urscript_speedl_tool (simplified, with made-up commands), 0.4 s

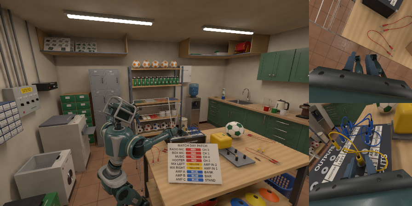R 371 740 1444, 68 50 55, 63 0 -78, 27. L -183 548 1327, 26 96 14, 49 -1 -87, 30. Base. Camera 862, 0 23 97, 100 1 0

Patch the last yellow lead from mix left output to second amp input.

right: speedl(in_tool([0.093, 0.000, -0.083, 0.00, 0.00, 0.00]), a=5)
right: rq_move(193)
left: speedl(in_tool([0.000, 0.000, 0.000, 0.00, 0.00, 0.00]), a=5)
left: rq_move(186)
set_base([0.000, 0.000, 0.000])
